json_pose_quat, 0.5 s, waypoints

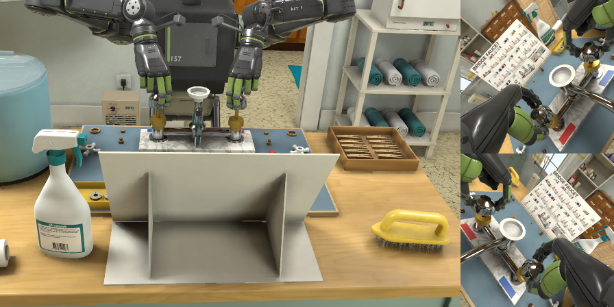R 490 -94 150, 0 0 -100, 94 34 0, 43, tips 15 16 124, 24 73 125, 7 74 125, -10 43 56, -22 42 51. L 490 106 151, 0 0 -100, -94 34 0, 43, tips 15 -16 124, 24 -74 125, 6 -74 125, -10 -43 56, -22 -42 51. Base. Camera 1774 -72 744, -86 11 -50, 9 99 7
{"right": {"position": [0.490, -0.094, 0.150], "rotation": [0.002, -0.574, -0.819, 0.000], "gripper": 0.043, "thumb": [0.015, 0.016, 0.124], "index": [0.024, 0.073, 0.125], "middle": [0.007, 0.074, 0.125], "ring": [-0.010, 0.043, 0.056], "little": [-0.022, 0.042, 0.051]}, "left": {"position": [0.490, 0.106, 0.151], "rotation": [0.002, -0.575, 0.818, 0.000], "gripper": 0.043, "thumb": [0.015, -0.016, 0.124], "index": [0.024, -0.074, 0.125], "middle": [0.006, -0.074, 0.125], "ring": [-0.010, -0.043, 0.056], "little": [-0.022, -0.042, 0.051]}, "base": [0.000, 0.000, 0.000]}

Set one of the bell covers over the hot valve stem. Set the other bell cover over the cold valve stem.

{"right": {"position": [0.494, -0.097, 0.133], "rotation": [0.003, -0.574, -0.819, -0.001], "gripper": 0.028, "thumb": [0.016, 0.036, 0.120], "index": [0.022, 0.063, 0.123], "middle": [0.007, 0.064, 0.122]}, "left": {"position": [0.495, 0.107, 0.133], "rotation": [0.001, -0.575, 0.818, -0.001], "gripper": 0.027, "thumb": [0.016, -0.034, 0.121], "index": [0.023, -0.064, 0.123], "middle": [0.006, -0.067, 0.123], "ring": [-0.011, -0.043, 0.056], "little": [-0.021, -0.042, 0.051]}}
